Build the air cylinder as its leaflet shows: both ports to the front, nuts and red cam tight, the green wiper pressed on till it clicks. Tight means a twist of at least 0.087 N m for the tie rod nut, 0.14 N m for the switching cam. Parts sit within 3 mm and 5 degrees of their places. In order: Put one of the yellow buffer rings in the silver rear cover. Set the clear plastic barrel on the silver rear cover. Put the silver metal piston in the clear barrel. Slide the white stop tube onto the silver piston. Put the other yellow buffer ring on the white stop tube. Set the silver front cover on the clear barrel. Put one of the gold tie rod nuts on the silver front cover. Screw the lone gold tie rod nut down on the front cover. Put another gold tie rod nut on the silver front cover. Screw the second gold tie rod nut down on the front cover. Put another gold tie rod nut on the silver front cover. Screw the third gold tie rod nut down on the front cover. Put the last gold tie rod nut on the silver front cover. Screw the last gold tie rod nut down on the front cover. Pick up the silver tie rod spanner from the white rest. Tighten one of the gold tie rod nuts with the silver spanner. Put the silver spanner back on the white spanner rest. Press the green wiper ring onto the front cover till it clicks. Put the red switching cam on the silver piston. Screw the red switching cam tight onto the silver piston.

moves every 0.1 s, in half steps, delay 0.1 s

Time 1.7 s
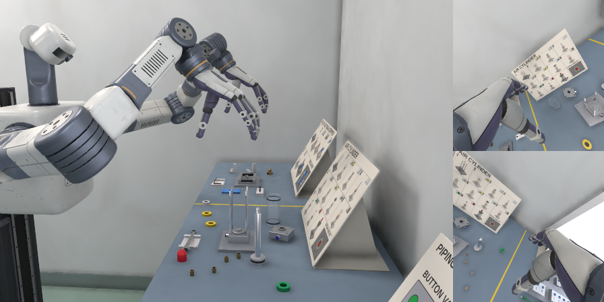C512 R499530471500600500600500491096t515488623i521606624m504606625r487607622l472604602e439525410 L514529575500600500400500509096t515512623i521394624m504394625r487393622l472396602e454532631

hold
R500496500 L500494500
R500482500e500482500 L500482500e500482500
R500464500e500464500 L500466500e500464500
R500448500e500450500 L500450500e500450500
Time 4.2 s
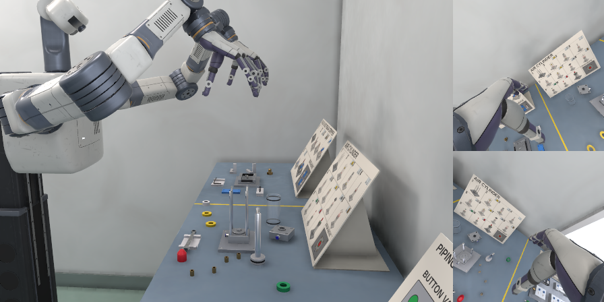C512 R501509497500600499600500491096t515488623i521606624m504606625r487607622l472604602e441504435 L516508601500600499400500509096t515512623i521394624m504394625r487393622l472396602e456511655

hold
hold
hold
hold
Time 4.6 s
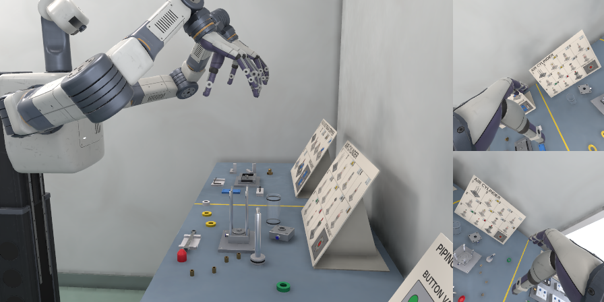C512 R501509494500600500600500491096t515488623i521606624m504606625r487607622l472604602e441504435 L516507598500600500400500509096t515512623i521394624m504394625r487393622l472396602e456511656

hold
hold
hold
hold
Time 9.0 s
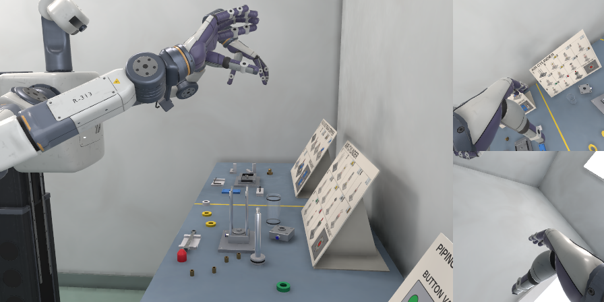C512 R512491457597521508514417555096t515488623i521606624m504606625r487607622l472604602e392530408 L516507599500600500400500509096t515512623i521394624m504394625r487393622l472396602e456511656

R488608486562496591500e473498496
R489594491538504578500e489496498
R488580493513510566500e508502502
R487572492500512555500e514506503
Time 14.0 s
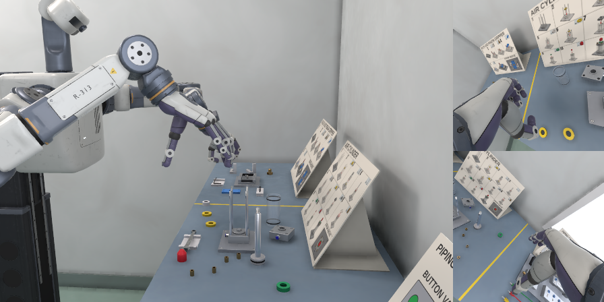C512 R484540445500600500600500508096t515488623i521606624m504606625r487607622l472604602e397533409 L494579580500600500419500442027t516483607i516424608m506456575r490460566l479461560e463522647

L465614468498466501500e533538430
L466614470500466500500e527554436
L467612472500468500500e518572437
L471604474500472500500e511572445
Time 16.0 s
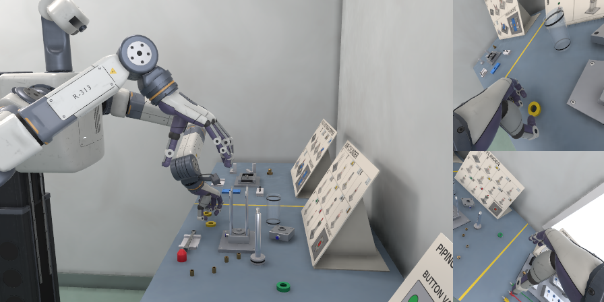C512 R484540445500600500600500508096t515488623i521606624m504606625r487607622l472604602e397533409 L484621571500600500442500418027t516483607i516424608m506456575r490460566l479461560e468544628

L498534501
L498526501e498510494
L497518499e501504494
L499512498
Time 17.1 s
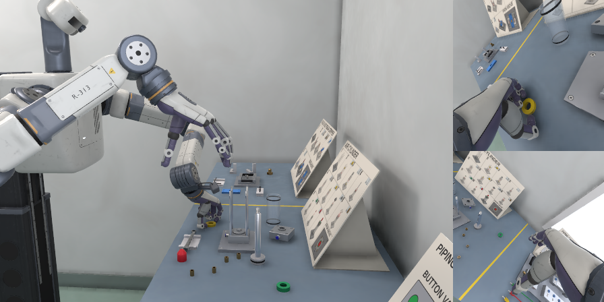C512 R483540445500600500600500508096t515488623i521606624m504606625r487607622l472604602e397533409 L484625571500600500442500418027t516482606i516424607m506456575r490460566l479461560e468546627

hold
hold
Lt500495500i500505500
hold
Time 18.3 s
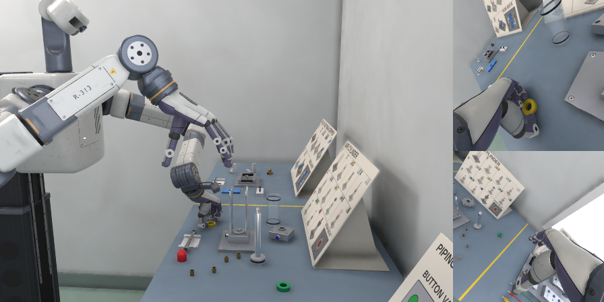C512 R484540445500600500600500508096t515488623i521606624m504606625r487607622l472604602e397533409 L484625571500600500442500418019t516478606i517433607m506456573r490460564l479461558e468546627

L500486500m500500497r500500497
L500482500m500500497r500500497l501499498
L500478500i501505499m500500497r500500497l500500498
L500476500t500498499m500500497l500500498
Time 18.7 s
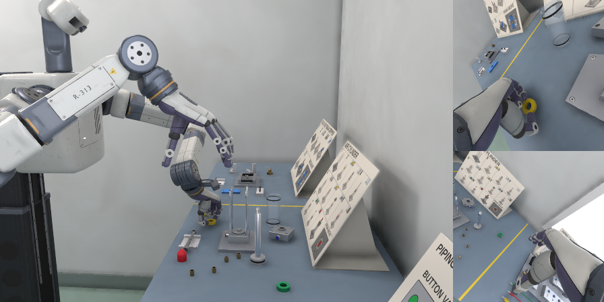C512 R484540445500600500600500508096t515488623i521606624m504606625r487607622l472604602e397533409 L484622571500600500442500418017t517476606i517433608m506456569r490460561l479460555e468545628

L500476500m500500497r500499498l500499498
L500482500
L500488500m500499498
Lr499499499l500499499
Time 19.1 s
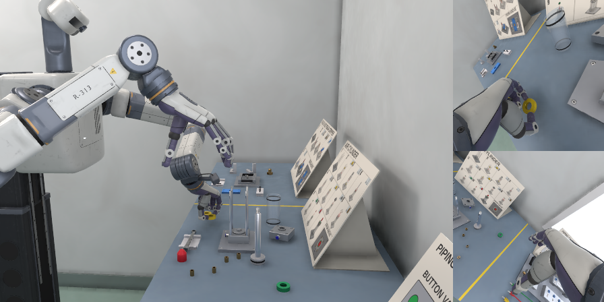C512 R484540445500600500600500508096t515488623i521606624m504606625r487607622l472604602e397533409 L484618571500600500442500418017t517476607i517433608m506456566r490459559l479460553e468543628

hold
hold
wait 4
L499498510500496500500
L498498526500494500500e496490519
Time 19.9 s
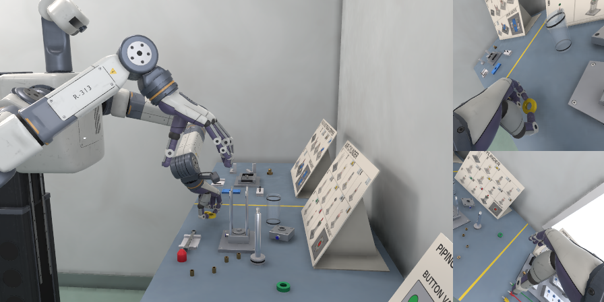C512 R484540445500600500600500508096t515488623i521606624m504606625r487607622l472604602e397533409 L484617571500600500442500418017t517476607i517433608m506455564r490459558l478459552e468543628

L494494552500490500500
L489492577500486500500
L486490598500480500500
L485488608500478500500e459480590
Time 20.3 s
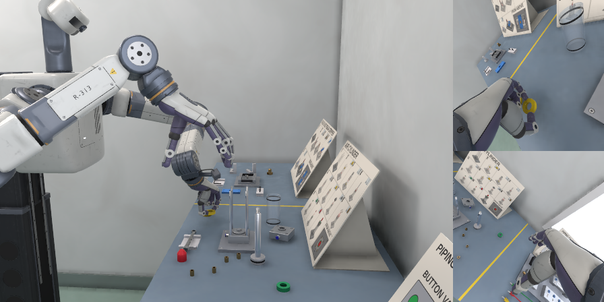C512 R484540445500600500600500508096t515488623i521606624m504606625r487607622l472604602e397533409 L483616582500600500449500414017t517476607i517433608m506455564r490459558l478459552e464541640

L486488613500478500500e451476593
L484486614500478500500e445470591
L485488611500478500500e441472585
L485488608500478500500
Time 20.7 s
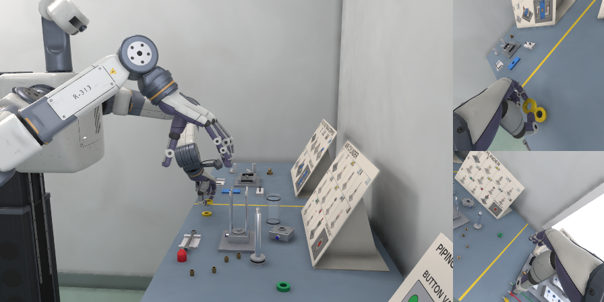C512 R484540445500600500600500508096t515488623i521606624m504606625r487607622l472604602e397533409 L480614603500600499462500408017t517476607i517433608m506455564r490459558l478459552e454536657

L486494595500480500500
L489502577500484500500
L493508548
L497510524502496499500
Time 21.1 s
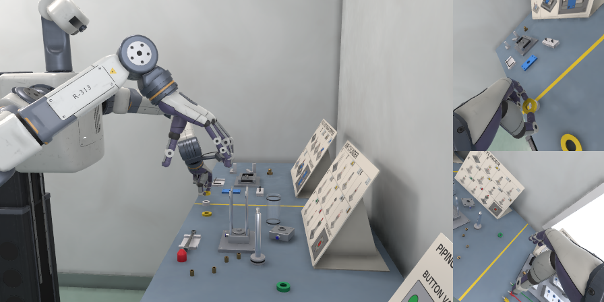C512 R484540445500600500600500508096t515488623i521606624m504606625r487607622l472604602e397533409 L478613621501600499473499404017t517476607i517433608m506455564r490459558l478459552e444533668

L500506507
hold
hold
hold
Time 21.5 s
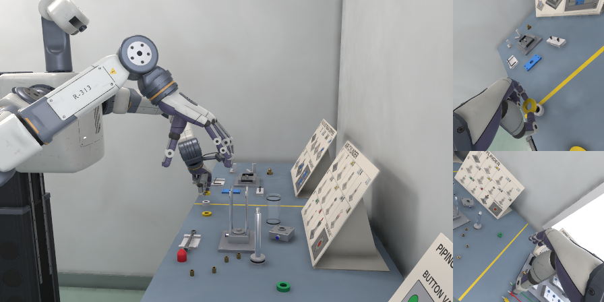C512 R484540445500600500600500508096t515488623i521606624m504606625r487607622l472604602e397533409 L478614622501600500474500403017t517476607i517433608m506455564r490459558l478459552e444533668

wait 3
L500504500
L500508500
L500514500
L499518498
L499520498
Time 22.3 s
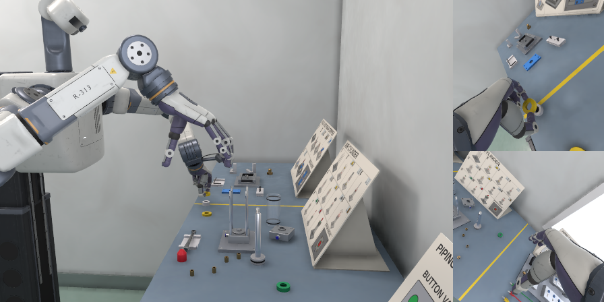C512 R484540445500600500600500508096t515488623i521606624m504606625r487607622l472604602e397533409 L478615622501600500474500403017t517476607i517433608m506455564r490459558l478459552e444534668

L499522498
L500520500501500502500
L500520500
L500516500
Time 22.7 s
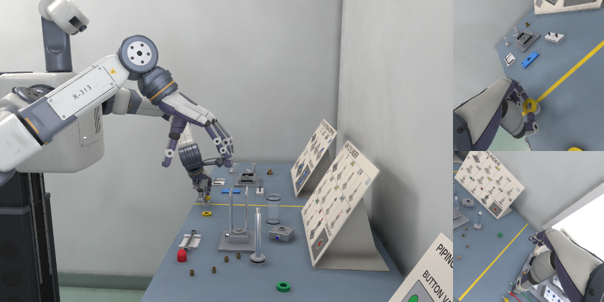C512 R484540445500600500600500508096t515488623i521606624m504606625r487607622l472604602e397533409 L478620622500600500474500403017t517476607i517433608m506455564r490459558l478459552e445536667

L500512500
hold
L500502500
Lt499498499r500499499
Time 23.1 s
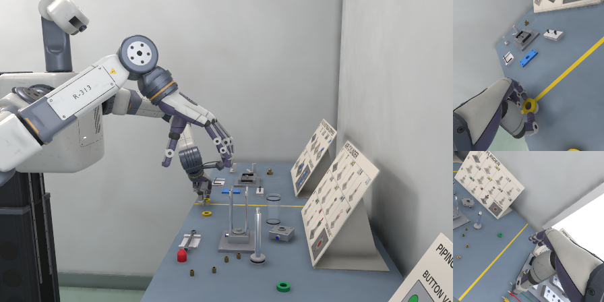C512 R484540445500600500600500508096t515488623i521606624m504606625r487607622l472604602e397533409 L477621622500600500474500403017t517476606i517433608m506455564r490458557l478459552e445537666

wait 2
Lt499499500i500503499
Lt501500500i500501500
Lt500502500i500498500
Lt500505500i500496500
Lt497508501i499491499m500501502r500500502l500501502
Lt498506500m500501505l501502503
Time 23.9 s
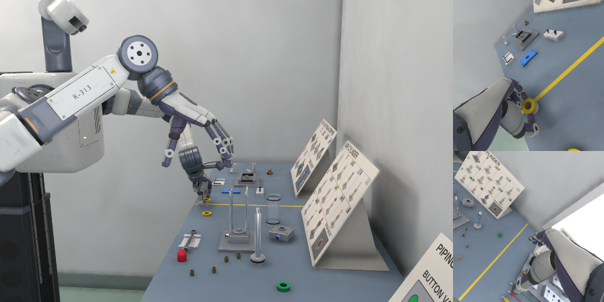C512 R484540445500600500600500508096t515488623i521606624m504606625r487607622l472604602e397533409 L477622622500600500474500404023t517480607i517429608m506455565r490458557l478459552e445537666

Lt499501500i499496500m500501507r500502506l500502505
Lt501499499m500500506l500501504
L500498500i500501500m500500504r500501505l500500504
L500496500r500500502l501500502
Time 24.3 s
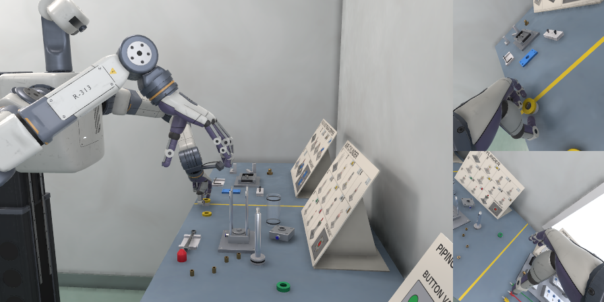C512 R484540445500600500600500508096t515488623i521606624m504606625r487607622l472604602e397533409 L477622622500600500474500404028t516482606i516423608m506456573r490460564l478461558e445537666

L500484500m500500501r500500502l501500502e503486501
L500468500m500500501
L500450500
L500438500
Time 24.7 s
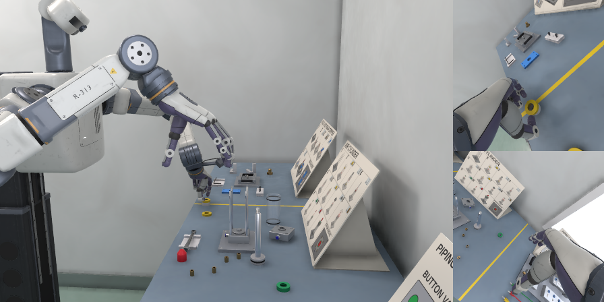C512 R484540445500600500600500508096t515488623i521606624m504606625r487607622l472604602e397533409 L477616622500600500474500404027t516482606i516424608m506457574r490460566l479461560e445534667

L500442500
L500454500
L500474500
hold
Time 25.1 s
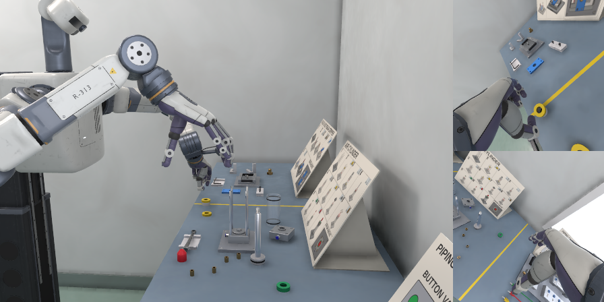C512 R484540445500600500600500508096t515488623i521606624m504606625r487607622l472604602e397533409 L477607622500600500474500404027t516482606i516424608m506457574r490460566l479461560e443531669

L500496500
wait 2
Lt500501501i500499502
Lt501505508i499493510
Lt501513516i498482516
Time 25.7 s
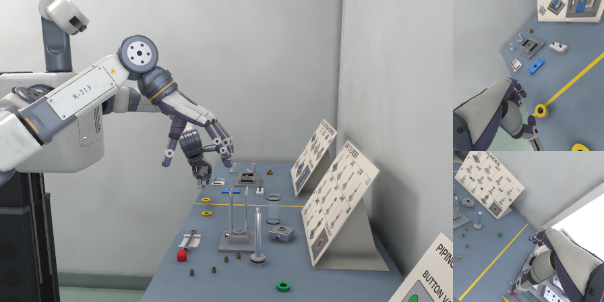C512 R484540445500600500600500508096t515488623i521606624m504606625r487607622l472604602e397533409 L477606622500600500474500403030t517484609i516421612m506457574r490460566l479461560e443530669

Lt498523515i499477513
Lt499523507i501484505
Lt500515501i501491499
Lt500506499
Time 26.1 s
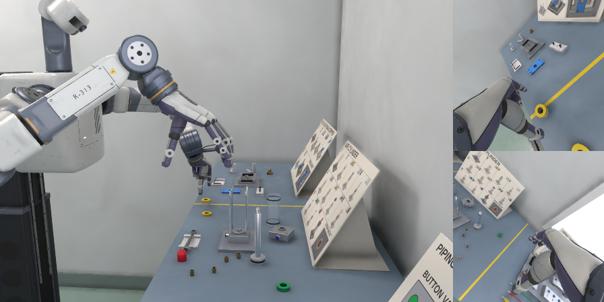C512 R484540445500600500600500508096t515488623i521606624m504606625r487607622l472604602e397533409 L477607622500600500474500403066t516508624i515399625m506457574r490460566l479461560e443530669

Lt499502499
hold
Lt499500500
hold
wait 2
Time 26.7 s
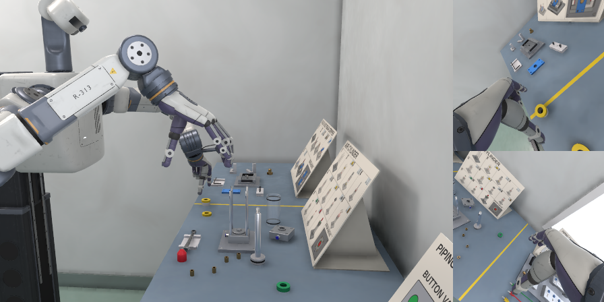C512 R484540445500600500600500508096t515488623i521606624m504606625r487607622l472604602e397533409 L477607622500600500474500403070t515512623i515398625m506457574r490460566l479461560e443530669

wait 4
Lt500497501i500501500
L507500500497508495500t500485502i500512501
L513502498495518489500t500485501
L519502499493528483500i500508499
L522502500492534481500i500508499
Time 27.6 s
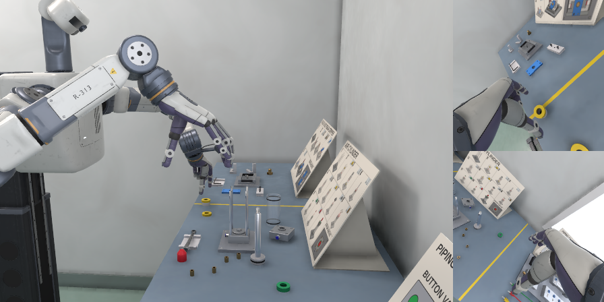C512 R484540445500600500600500508096t515488623i521606624m504606625r487607622l472604602e397533409 L479607622504600498467500406051t515499625i515410626m506457574r490460566l479461560e441530671

L524502501491538479500i500510500
L527502501488538479500t500497498i500510500e453490531
L530502502486538478500t500490500i500505500e451486530
L533502502484538479500t500497500i500501500
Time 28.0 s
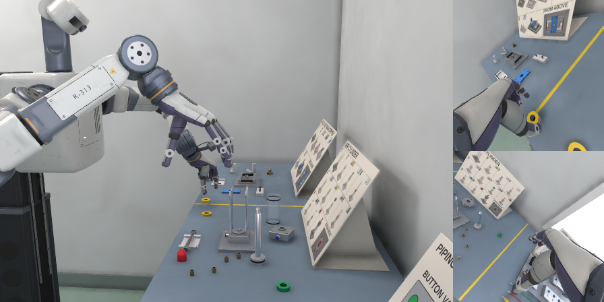C512 R484540445500600500600500508096t515488623i521606624m504606625r487607622l472604602e397533409 L485607621516598489445500416040t515494624i515421626m506457574r490460566l479461560e432528677

L533502502485538481500t501490500i501511499m500500499r500500499l500500499
L533504502483538482500t500497500i500502500m500500501r500500501l500500499
L533504502482538483500t500496500m500500501l500500501
L531504503480538484500t499498500r500500501l500500501
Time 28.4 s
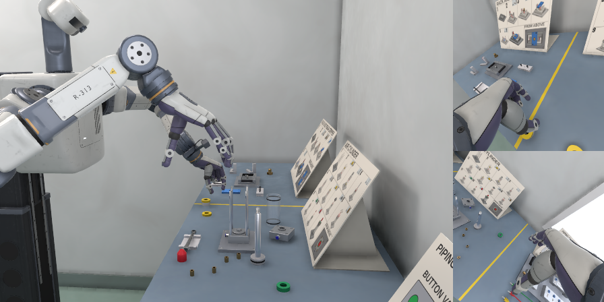C512 R484540445500600500600500508096t515488623i521606624m504606625r487607622l472604602e397533409 L491608621523594475426500433029t515485624i516426625m506457574r490460566l479461559e422527682

L529502505480536484500t500498500
L527504504478538486500
L519504504478538488500
L513504506476538489500
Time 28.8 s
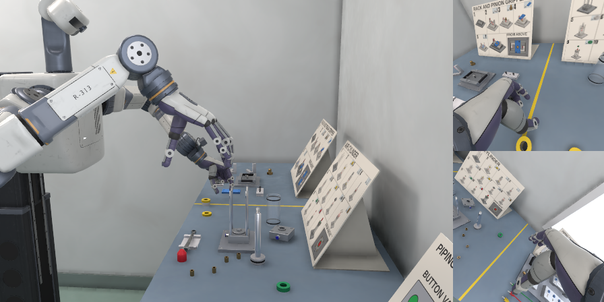C512 R484540445500600500600500508096t515488623i521606624m504606625r487607622l472604602e397533409 L496608621523587457412500453029t515484624i515423626m506457575r490460567l478461560e415527685

L502504506476536489500
L492504506477534491500
L486504507482526495500
L487502506489518498500
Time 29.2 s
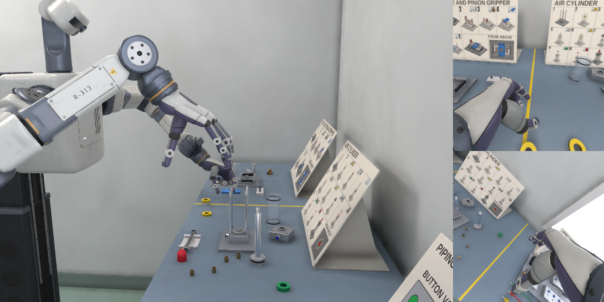C512 R484540445500600500600500508096t515488623i521606624m504606625r487607622l472604602e397533409 L496609621515579440403500475029t515484624i515423626m506457575r490460567l478461560e410526686

L489500502493510500500
L490500499494508499500
L489500502494508499500
L488502503494508499500
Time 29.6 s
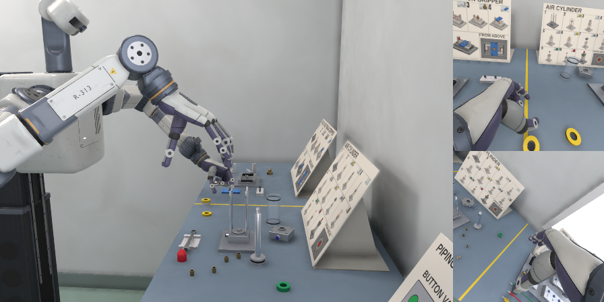C512 R484540445500600500600500508096t515488623i521606624m504606625r487607622l472604602e397533409 L494609621511576436401500483029t515484624i515423626m506457575r490460567l478461560e408526686

L488502503494508499500
L488502501494508499500
L487502502494510499500
L481504503493510500500
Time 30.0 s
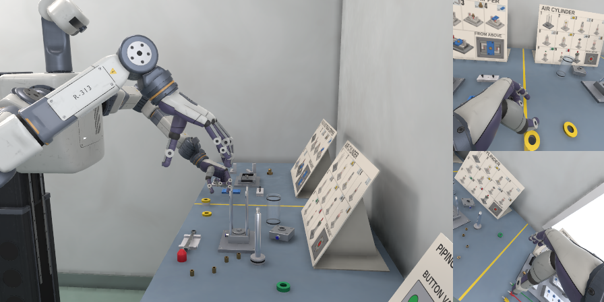C512 R484540445500600500600500508096t515488623i521606624m504606625r487607622l472604602e397533409 L491609621508573433401500488029t515484624i515423626m506457575r490460567l478461560e406527687

L476504507493512500500
L473502506492512498500e486498500
L473500503492512498500
L473504503492512498500
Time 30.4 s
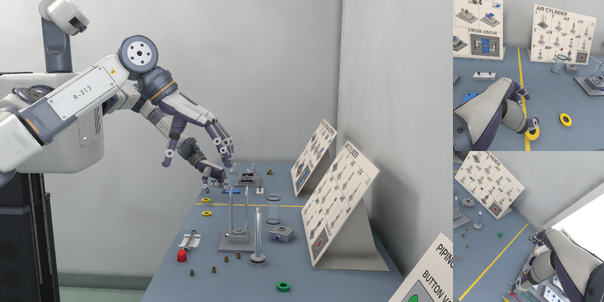C512 R484540445500600500600500508096t515488623i521606624m504606625r487607622l472604602e397533409 L487610622503571429400499495029t515484624i515423626m506457575r490460567l478461560e404527687

L473504503492514498500
L468506507490516499500
L468508507489516502500
L479506504
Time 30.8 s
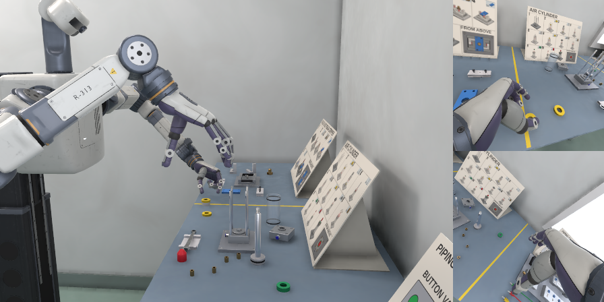C512 R484540445500600500600500508096t515488623i521606624m504606625r487607622l472604602e397534409 L480610623496566425400500506029t515484624i515423626m506457575r490460567l478461560e402527687

hold
L499500498500502500500
hold
hold
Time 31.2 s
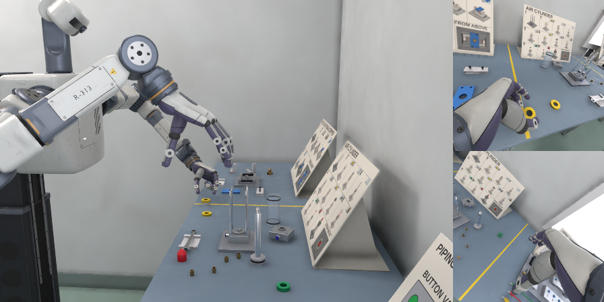C512 R484540445500600500600500508096t515488623i521606624m504606625r487607622l472604602e397534409 L478611623493564424400500509029t515484624i515423626m506457575r490460567l478461560e403527687

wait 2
L500506500
L500512500
L500522500
L500528500500502500500
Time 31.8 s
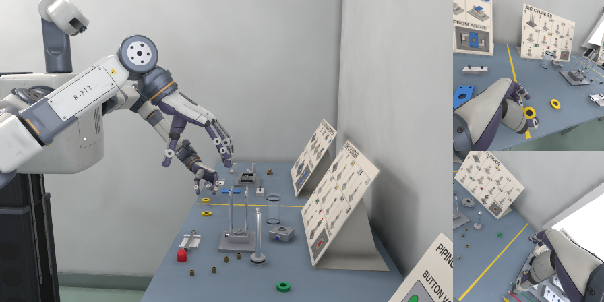C512 R484540445500600500600500508096t515488623i521606624m504606625r487607622l472604602e397534409 L478612623493564424400500509029t515484624i515423626m506457575r490460567l478461560e403527687

L500530500
L500528500
L500520500
L500514500
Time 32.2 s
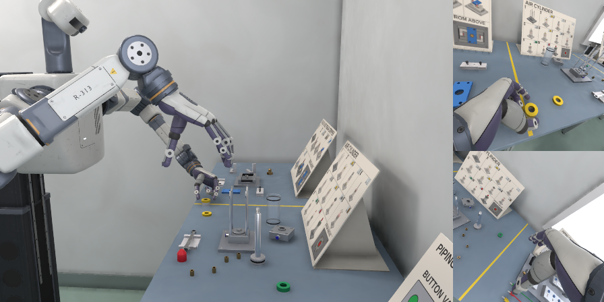C512 R484540445500600500600500508096t515488623i521606624m504606625r487607622l472604602e397534409 L479617623492564424400500510029t515484624i515423626m506457575r490460567l478461560e405531686

hold
hold
hold
Lt500495500i500505500
hold
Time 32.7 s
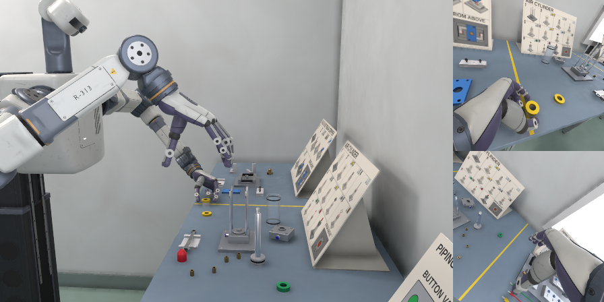C512 R484540445500600500600500508096t515488623i521606624m504606625r487607622l472604602e397534409 L479619623492564424400500510029t515484624i515423626m506457575r490460567l478461560e406532686

Lt500495500i500505500
Lt500496500i500505500
Lt500496500i500505500
Lt500495500i500506500
